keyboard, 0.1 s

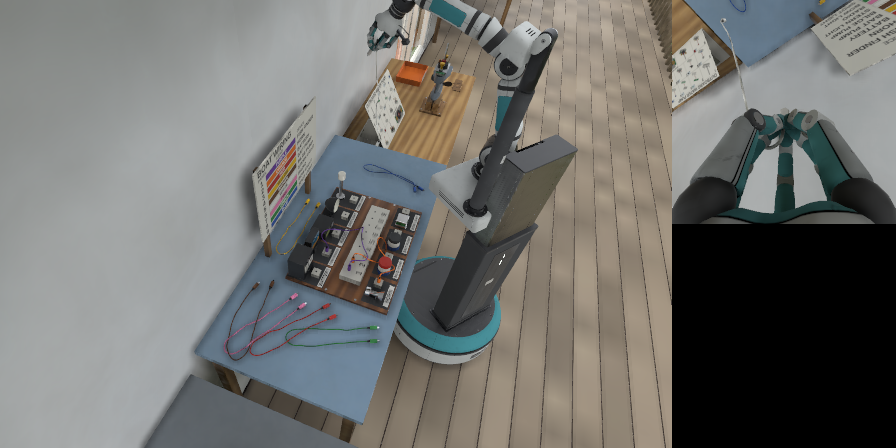R 173 740 1531, -39 90 20, -87 -43 22, 0, tips 0 -8 144, 7 -2 144, 5 6 144, -3 8 144, -8 -4 145. Base. Camera 2196, 3 76 65, 100 -4 0

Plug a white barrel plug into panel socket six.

> d12 r7 w4 e1 j1 z19
